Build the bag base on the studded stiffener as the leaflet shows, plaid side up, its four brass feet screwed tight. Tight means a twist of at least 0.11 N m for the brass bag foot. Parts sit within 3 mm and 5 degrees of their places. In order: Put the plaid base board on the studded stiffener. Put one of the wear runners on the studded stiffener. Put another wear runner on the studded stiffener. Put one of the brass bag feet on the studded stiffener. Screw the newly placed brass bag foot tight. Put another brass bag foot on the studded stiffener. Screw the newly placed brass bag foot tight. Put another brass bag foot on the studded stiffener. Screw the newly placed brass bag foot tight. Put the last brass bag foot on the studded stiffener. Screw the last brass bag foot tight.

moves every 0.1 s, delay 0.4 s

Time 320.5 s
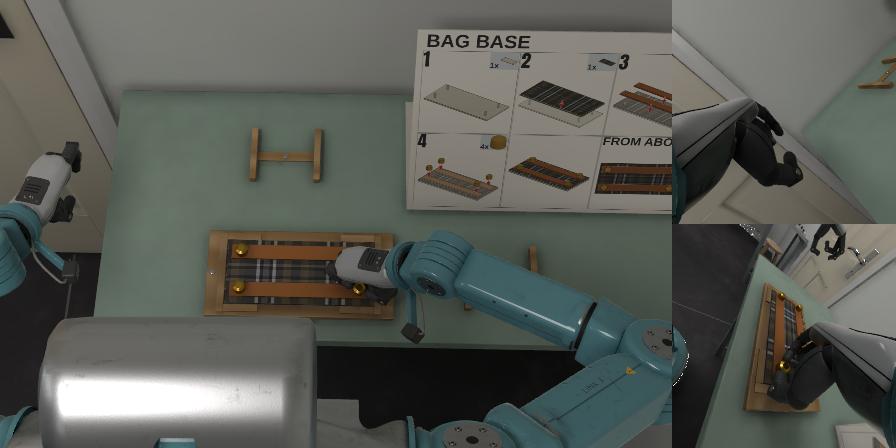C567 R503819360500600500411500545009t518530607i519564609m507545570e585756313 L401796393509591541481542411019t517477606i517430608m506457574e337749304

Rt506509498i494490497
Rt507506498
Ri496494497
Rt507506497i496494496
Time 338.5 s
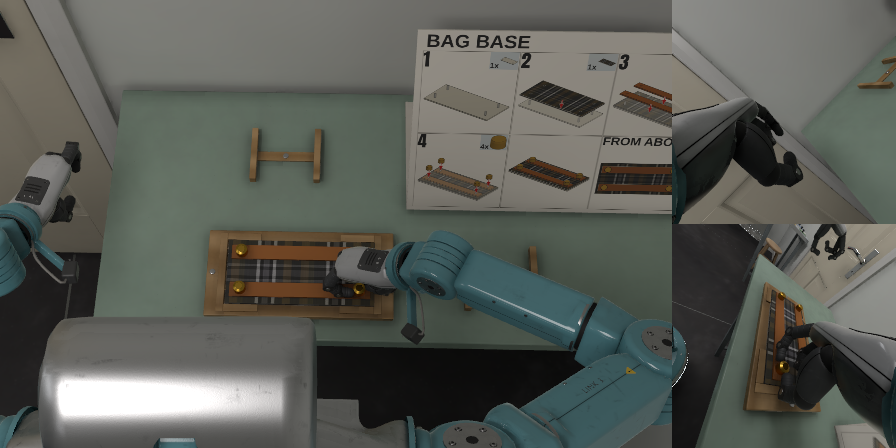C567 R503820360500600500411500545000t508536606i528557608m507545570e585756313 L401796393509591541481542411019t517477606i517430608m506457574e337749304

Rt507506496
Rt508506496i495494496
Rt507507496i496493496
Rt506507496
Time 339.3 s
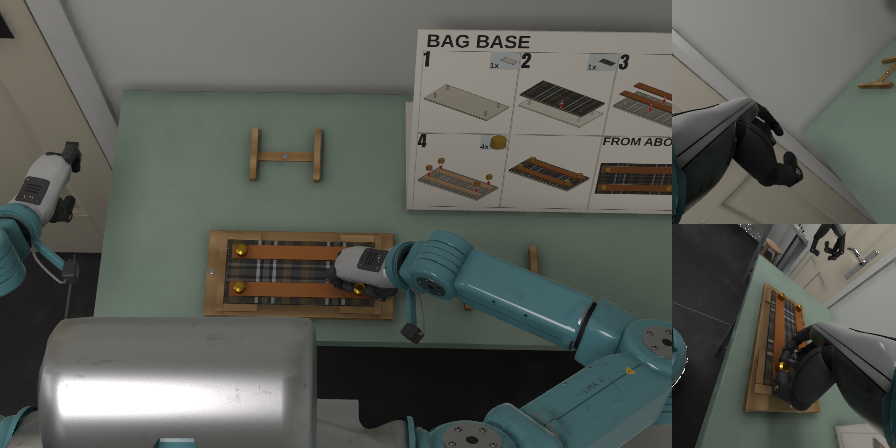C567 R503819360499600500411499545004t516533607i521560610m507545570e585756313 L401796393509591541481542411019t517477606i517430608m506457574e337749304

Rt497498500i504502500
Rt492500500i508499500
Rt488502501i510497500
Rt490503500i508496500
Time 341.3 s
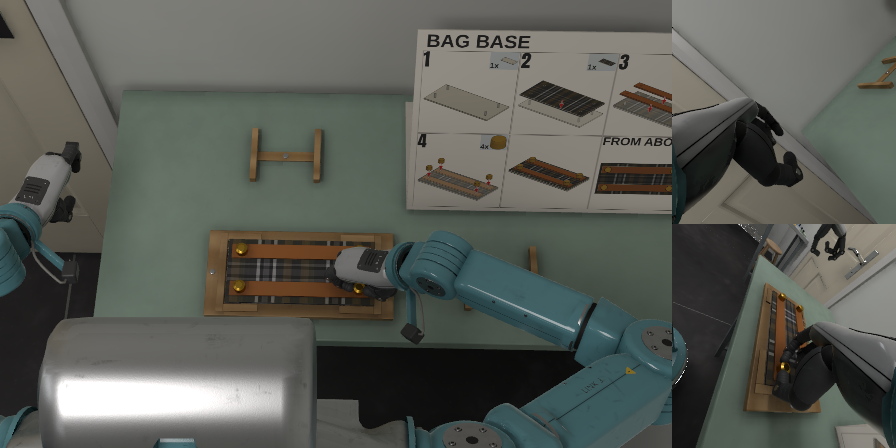C567 R503820360499600500411499545004t515534607i520561610m507545570e585756313 L401796393509591541481542411019t517477606i517430608m506457574e337749304

Rt501497500
Ri500502500
Rt499499500i501501500
hold
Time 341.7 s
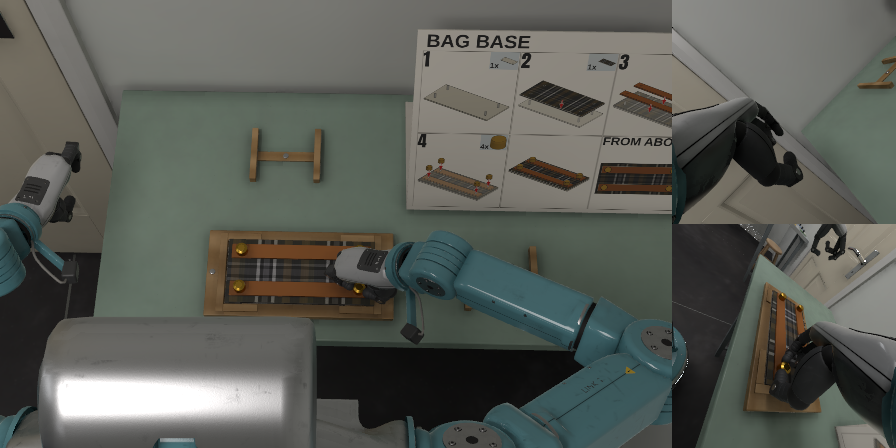C567 R503820360500600500411500545006t518532606i518562609m507545570e584756313 L401796393509591541481542411019t517477606i517430608m506457574e337749304

Ri499500500
Rt500499500i499501499m500499504
Rt499498500m499499504
Rm499499504
R500501501
R500501502
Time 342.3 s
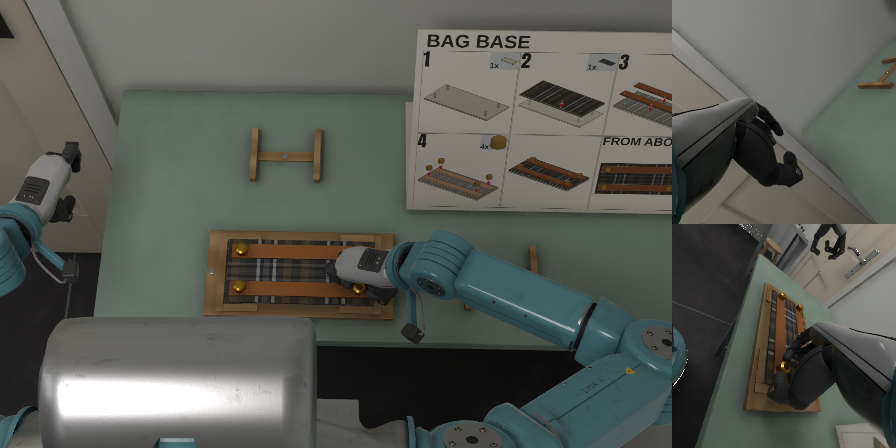C567 R503820360500600500411500545010t518530606i518565608m507545570e585756313 L401796393509591541481542411019t517477606i517430608m506457574e337749304

R500501502
hold
hold
Rt501501500i500498500
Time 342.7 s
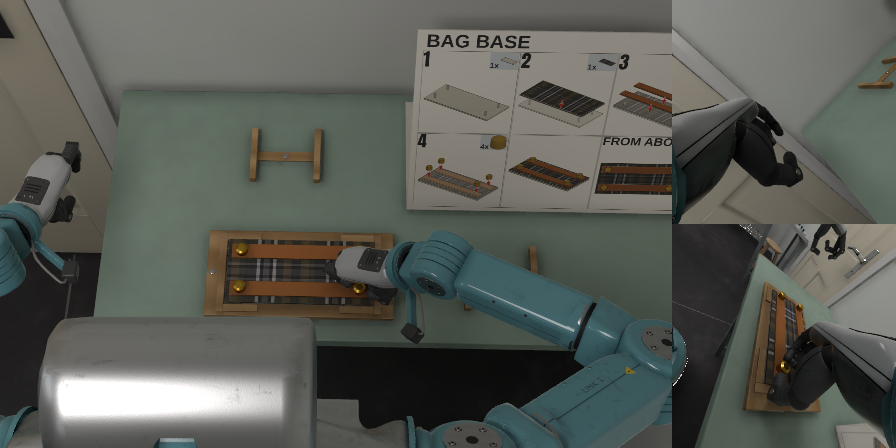C567 R503820360500600500411500545012t517528606i518566608m506544574e584756313 L401796393509591541481542411019t517477606i517430608m506457574e337749304

Rt500505500i500495500
hold
Rt500504500i500495500
Rt500498500i500495500
Rt500499499i500498499
Rt501508496i502491495m500500498
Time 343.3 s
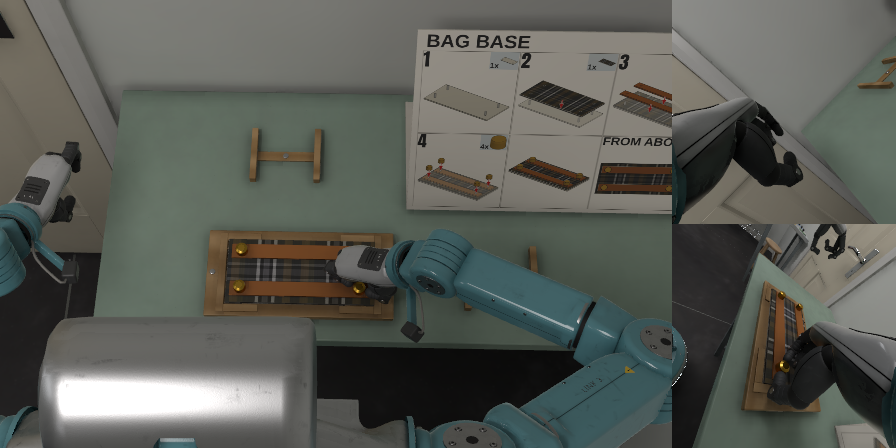C567 R503820361500600500411500545008t517530606i518563608m506544574e584756314 L401796393509591541481542411019t517477606i517430608m506457574e337749304

Rt502516492i503485490m500500497
Rt502518491i504483489m500500497
Rt501518491i502481488m500500497
Rt502519490m501500497
Ri503480487m501500497
Rm500500497
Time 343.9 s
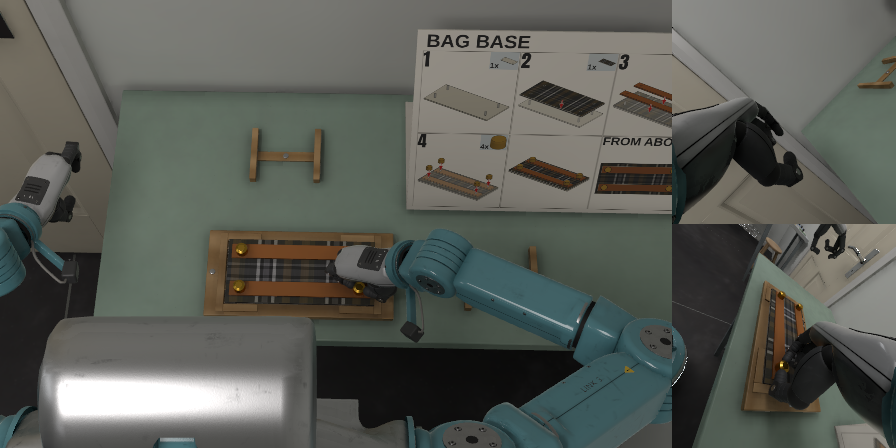C567 R503820361500600500411500545004t518532605i520560608m506544572e584756314 L401796393509591541481542411019t517477606i517430608m506457574e337749304

hold
R500501500500501499500m500500497
R500500500500508499500
R500501500500517500500m500500497
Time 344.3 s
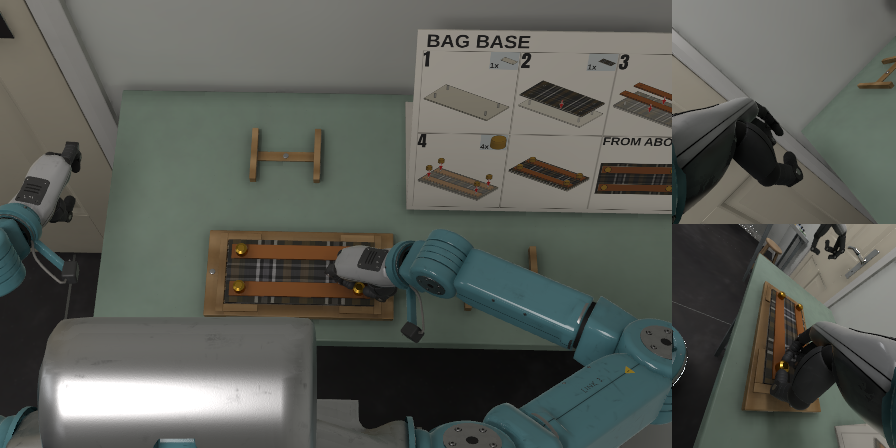C567 R503820361500600500411499545004t517533606i519561608m507544569e584756313 L401796393509591541481542411019t517477606i517430608m506457574e337749304

R501501501500523500500
R501501500500524500500
R501501500500524500500m500501499
R501501500500524500500
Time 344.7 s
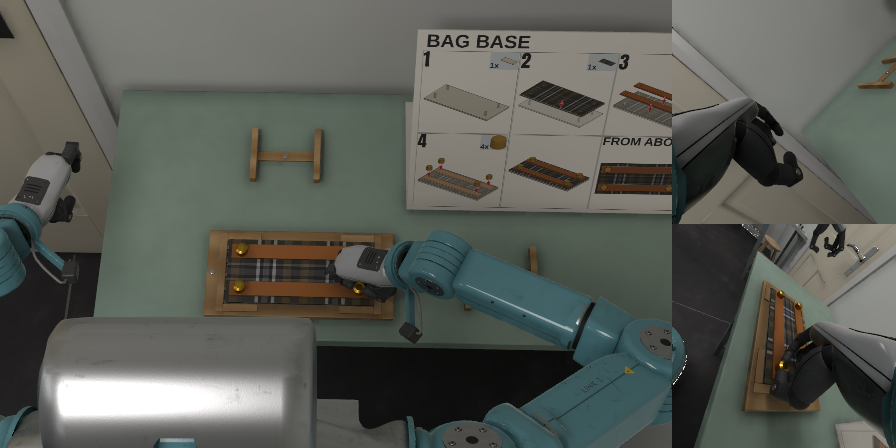C567 R503820361500600500413500549004t517533606i519561608m506544565e584757313 L401796393509591541481542411019t517477606i517430608m506457574e337749304

R501501501500524500500
R502501501500524499500
R501501500500516499500
R501501500500507500500
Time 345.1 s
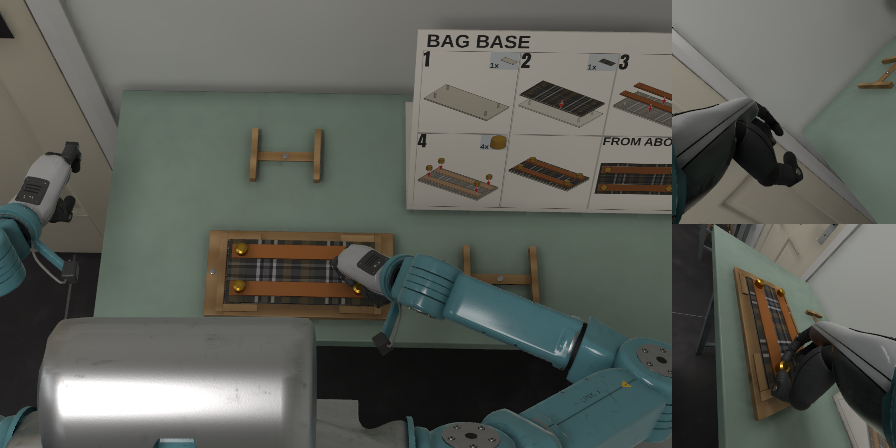C567 R503820361500600500434500575004t515533606i520561609m506544563e583762309 L401796393509591541481542411019t517477606i517430608m506457574e337749304

hold
hold
Rt505512494i501488493
Rt501502499i500498499
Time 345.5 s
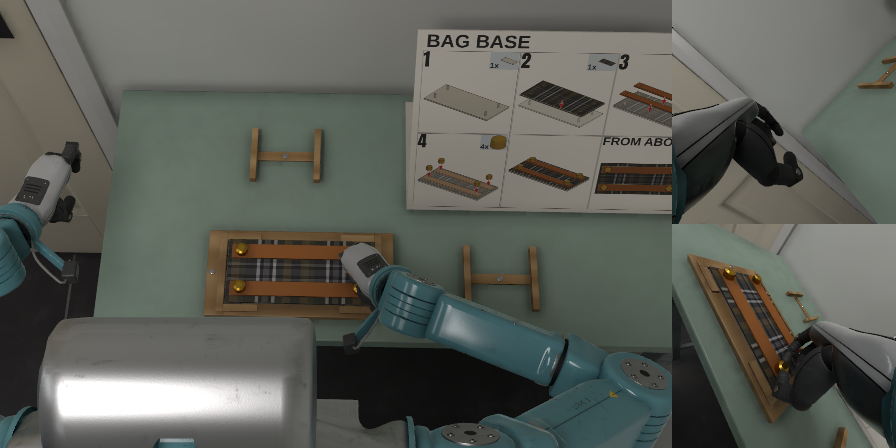C567 R503820361500600500460500591004t514533606i520560608m506545563e580768307 L401796393509591541481542411019t517477606i517430608m506457574e337749304

Rt500499500i500501500
Rt500498500i500502500
Rt500497501i500502500
Rt500496501i500502500
Rt500496500i499505499m500499503
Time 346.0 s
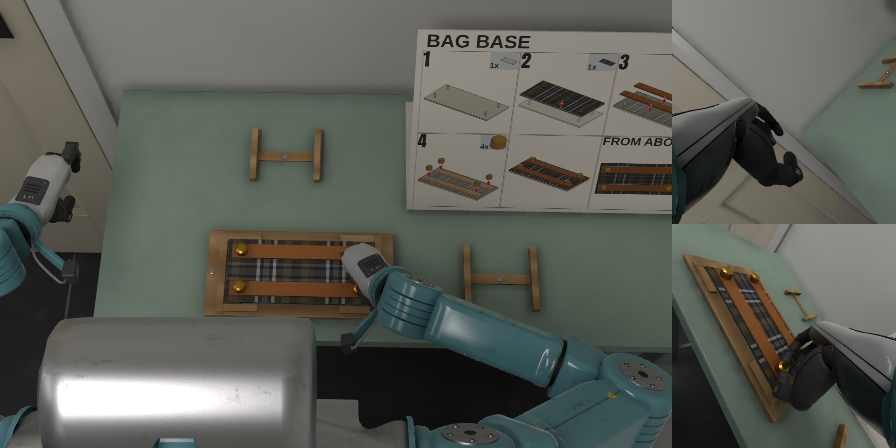C567 R503820361500600500461500592004t514533606i519560608m506545563e580769307 L401796393509591541481542411019t517477606i517430608m506457574e337749304

Rt502498499m500499506
Rt503499500i499502500m500500506
Rt503500500i499500500m500500506
Rm500500505
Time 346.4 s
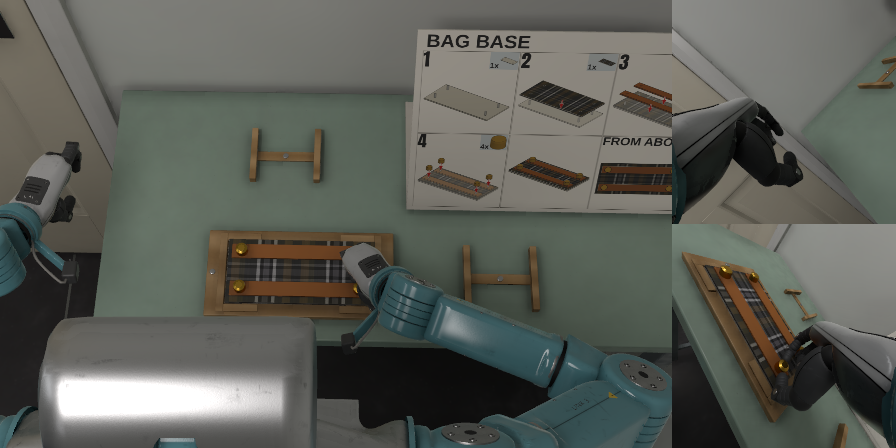C567 R504820361500600500461500592009t514529607i519563608m506545563e580769307 L401796393509591541481542411019t517477606i517430608m506457574e337749304

Rm500499504
Rm500500503
hold
hold
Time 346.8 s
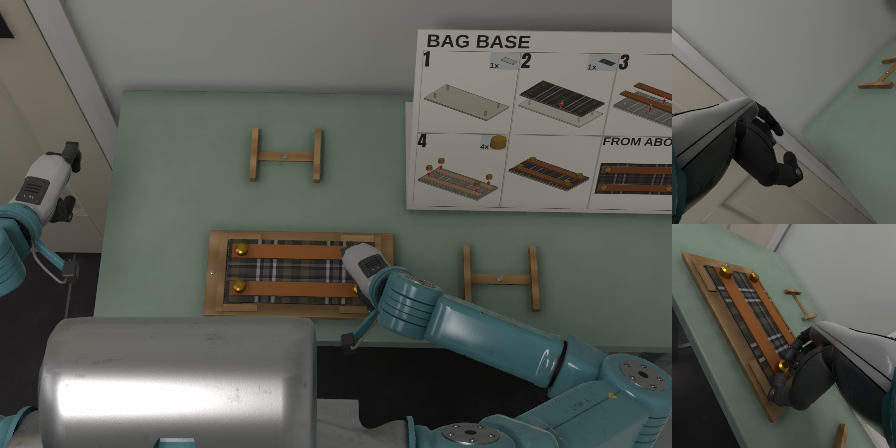C567 R504820361500600500461500592012t517528606i518566608m506544571e580769307 L401796393509591541481542411019t517477606i517430608m506457574e337749304

R499489500t500495500i499504500
R501478500
R508471503503500499500
R516468506507500499500t500499500
R526472510512500500500e524474487
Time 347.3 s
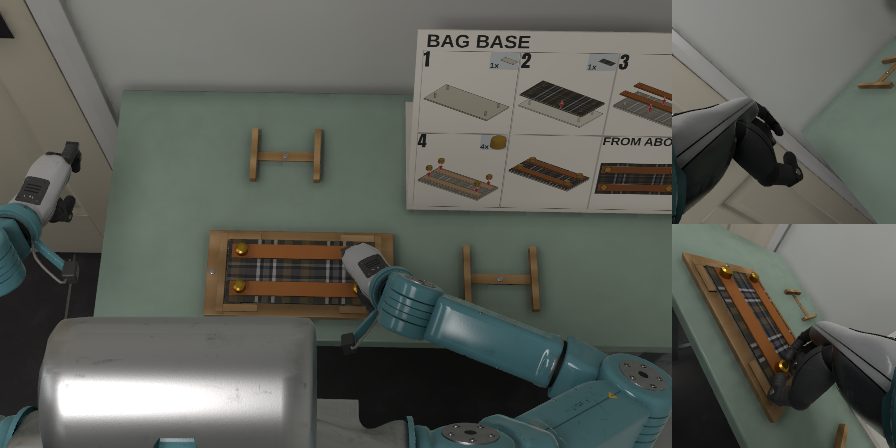C567 R503820361500600500461500592012t517528606i518566608m506544574e580769307 L401796393509591541481542411019t517477606i517430608m506457574e337749304

R535477513515500500500
R538480514516500500500
R536482513516500500500
R529487510513500499500
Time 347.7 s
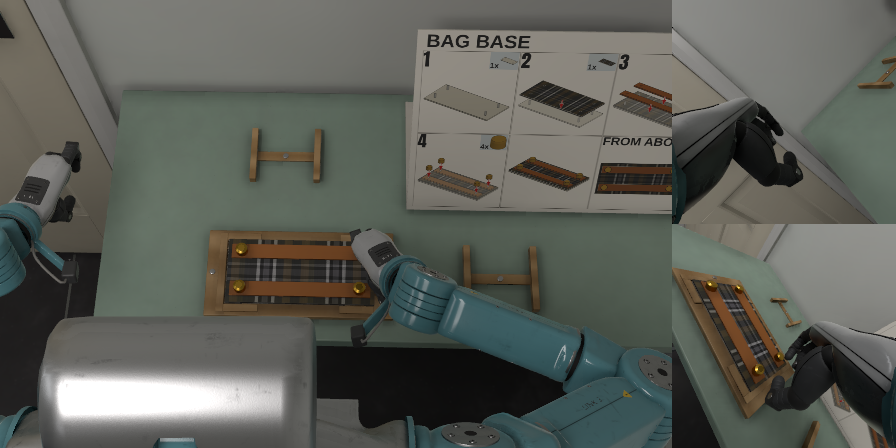C567 R508807363500600507461493592019t517523606i517570608m506544574e583764307 L401796393509591541481542411019t517477606i517430608m506457574e337749304

R520491507509500499500
R512494505505500500500
R507497503503500500500
hold
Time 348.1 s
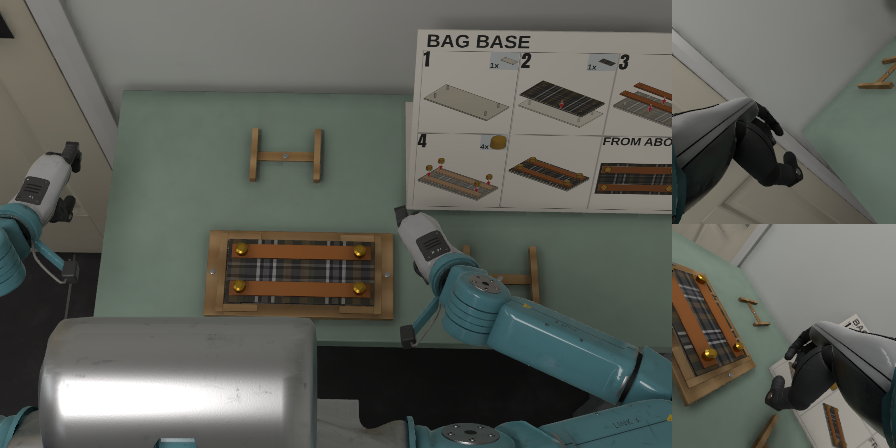C567 R524799369501595530461473588019t517523606i517570608m506544574e594751296 L401796393509591541481542411019t517477606i517430608m506457574e337749304

hold
hold
hold
hold
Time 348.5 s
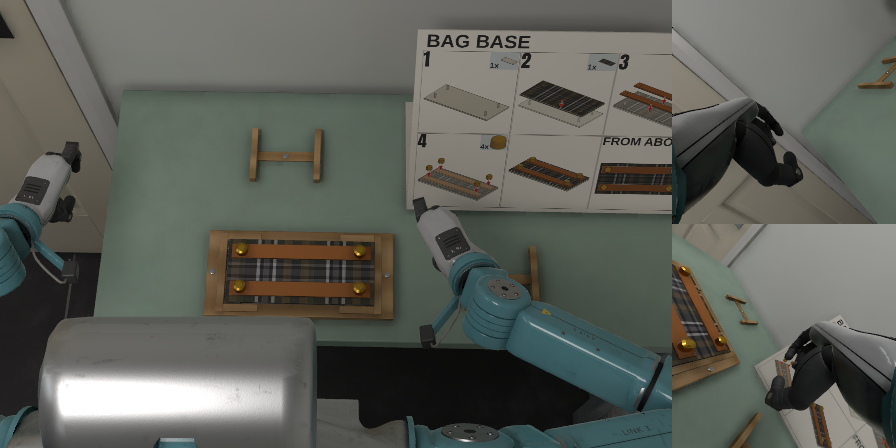C567 R528796371501593537461467586019t517523606i517570608m506544574e597746292 L401796393509591541481542411019t517477606i517430608m506457574e337749304

hold
hold
hold
hold
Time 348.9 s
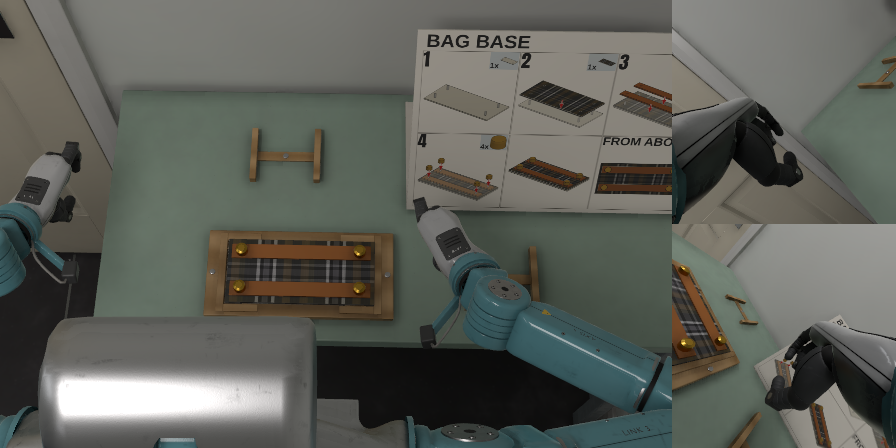C567 R528796371501593537461467586019t517523606i517570608m506544574e597746292 L401796393509591541481542411019t517477606i517430608m506457574e337749304

hold
hold
hold
hold
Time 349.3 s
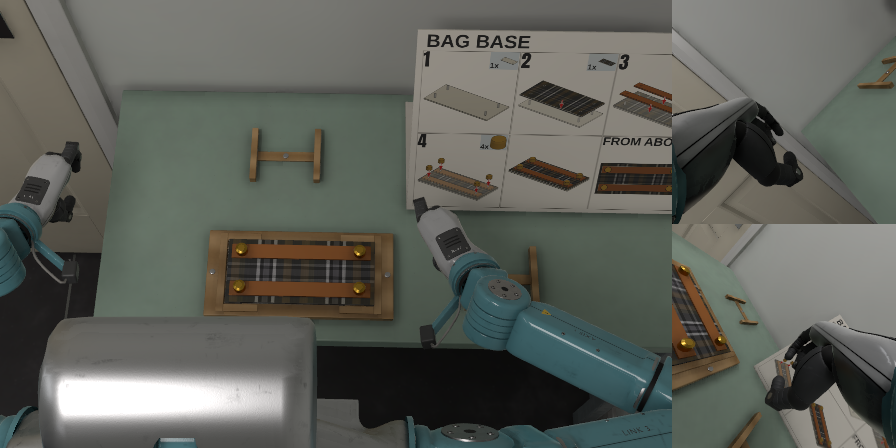C567 R528796371501593537461467586019t517523606i517570608m506544574e597746292 L401796393509591541481542411019t517477606i517430608m506457574e337749304

done
